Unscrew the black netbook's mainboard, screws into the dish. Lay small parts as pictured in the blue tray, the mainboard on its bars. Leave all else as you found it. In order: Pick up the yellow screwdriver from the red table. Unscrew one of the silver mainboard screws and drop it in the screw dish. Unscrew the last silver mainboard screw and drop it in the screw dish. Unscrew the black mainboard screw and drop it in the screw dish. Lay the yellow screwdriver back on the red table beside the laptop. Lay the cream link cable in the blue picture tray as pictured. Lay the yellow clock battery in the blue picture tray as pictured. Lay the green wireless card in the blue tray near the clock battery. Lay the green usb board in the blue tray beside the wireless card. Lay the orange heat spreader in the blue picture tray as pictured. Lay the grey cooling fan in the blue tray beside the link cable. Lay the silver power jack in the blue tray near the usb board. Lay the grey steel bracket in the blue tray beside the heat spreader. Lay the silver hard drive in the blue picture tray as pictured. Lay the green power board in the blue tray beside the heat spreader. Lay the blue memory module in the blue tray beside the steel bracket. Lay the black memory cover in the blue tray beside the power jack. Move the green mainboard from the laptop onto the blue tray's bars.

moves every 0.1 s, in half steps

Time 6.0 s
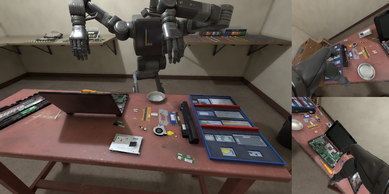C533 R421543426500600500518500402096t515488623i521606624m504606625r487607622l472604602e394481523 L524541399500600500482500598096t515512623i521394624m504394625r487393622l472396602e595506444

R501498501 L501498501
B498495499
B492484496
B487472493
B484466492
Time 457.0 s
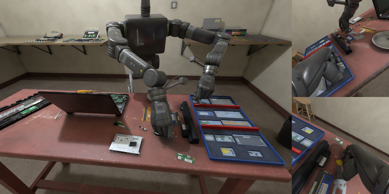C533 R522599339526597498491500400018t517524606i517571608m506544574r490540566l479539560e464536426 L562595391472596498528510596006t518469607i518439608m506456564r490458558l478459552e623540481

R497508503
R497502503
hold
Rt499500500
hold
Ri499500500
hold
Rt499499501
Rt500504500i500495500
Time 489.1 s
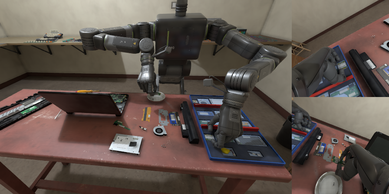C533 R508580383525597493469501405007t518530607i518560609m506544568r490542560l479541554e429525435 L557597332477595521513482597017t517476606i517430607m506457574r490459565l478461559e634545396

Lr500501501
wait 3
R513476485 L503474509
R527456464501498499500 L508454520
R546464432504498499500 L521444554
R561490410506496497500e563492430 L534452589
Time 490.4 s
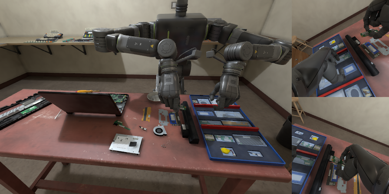C533 R531579350527596501473509404007t518530607i518560609m506544568r490542560l479541554e455524411 L569582365477595520513483598017t517476606i517430607m506457574r490460566l478461559e658540408

R595520420504496499500i501495497l500500499 L527482579
R603524434506496497500m500500498r500500498 L515490546
R608526448506498497500t500503498m500500498l500500498
R612528461506498497500e628520476
R609534470503498497500r500501499e628520487
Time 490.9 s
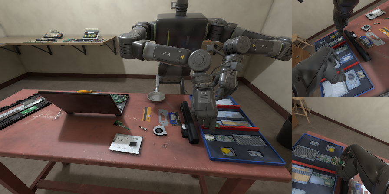C533 R558585334529595509476516404007t517531607i518561608m507544565r490542558l478541553e485529401 L573580376477595521513482597017t517476606i517430607m506457574r490460566l478461559e663538413

R579542479501498499500
R543546490
R514534498500500500500
Rt500502498i501495498
Rt499501498i500496498r500499501l500500501
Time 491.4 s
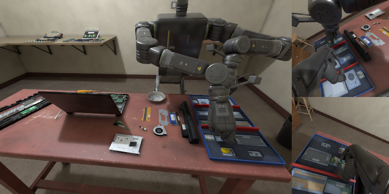C533 R570594331529595510477517404006t518531607i518561608m507544565r490543558l478541552e500534401 L573580376477595521513482597017t517476606i517430607m506457574r490460566l478461559e663538412

Rm500500501
Rm500500502r500499502l501500502
Rt500501499
hold
hold
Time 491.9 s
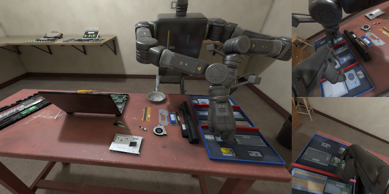C533 R570594331529595510477517404007t517530607i518560608m507544567r490541560l479541554e500534401 L573580376477595521513482597017t517476606i517430607m506457574r490460566l478461559e663538412

hold
hold
R496496501 L497498503
hold
hold
hold
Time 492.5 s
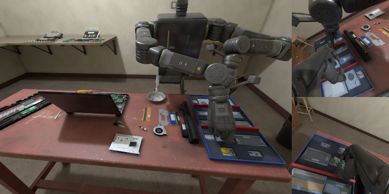C533 R569593331529595510477517404007t517530607i518560608m507544567r490541560l479541554e500534401 L573580376477595521513482597017t517476606i517430607m506457574r490460566l478461559e663538412

R498506504501506499500
R498514504503510497500
R499516501503508500500
R499510501
R499504501500502500500
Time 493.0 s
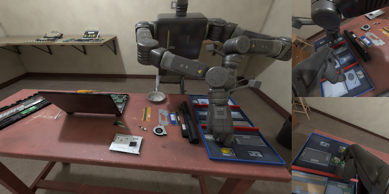C533 R569597331530595510472519406007t517530607i518560608m507544567r490541560l479541554e501535401 L573580376477595521513482597017t517476606i517430607m506457574r490460566l478461559e663538412

hold
hold
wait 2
Ri500498499
Rt499500500i500499500
Rt500499500i500501500
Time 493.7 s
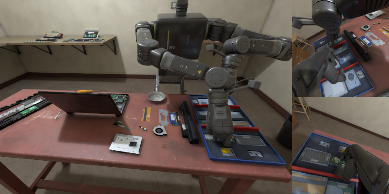C533 R569597331530595510472519406007t517530607i518561608m507544567r490541560l479541554e501536401 L573580376477595521513482597017t517476606i517430607m506457574r490460566l478461559e663538412

Rt500498500i500502500
Rt500497500i499503500
Rt500496500i499506500m500500503r500500502l500500502
Rt500498500m500499505r500498503
Rm500500505r500498503
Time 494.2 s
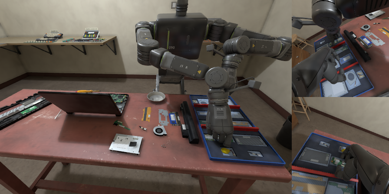C533 R569597331530595510472519406014t517526607i517567608m507543571r490540562l479541556e501536401 L573580376477595521513482597017t517476606i517430607m506457574r490460566l478461559e663538412

Rm500500504r500499503l500500502
hold
Rr500500502
Rm500500501r500500502l500499501
hold
hold
Rl500500501
hold
Rl501500501
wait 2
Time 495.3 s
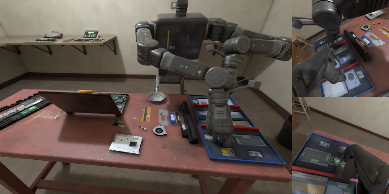C533 R569597331530595510472519406014t517526607i517567608m507544574r490540566l479540559e501536401 L573580376477595521513482597017t517476606i517430607m506457574r490460566l478461559e663538412

R496474507l500499500 Lt499506500i499494500
R487450515
R466430540e434458494 Lt500506500
R447426566 Li500498500
R431428581
